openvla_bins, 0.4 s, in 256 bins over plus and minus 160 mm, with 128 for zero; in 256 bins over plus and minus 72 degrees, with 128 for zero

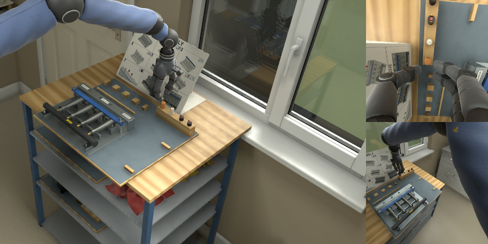R -87 -121 1909, -12 77 63, -66 41 -63, 28, tips 0 -26 176, 15 25 178, -15 25 178. Base. Camera 2131, 12 -77 -62

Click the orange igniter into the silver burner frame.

128 131 130 128 128 128 47 128 128 128 128 128 128 128 128 128 128 128 128
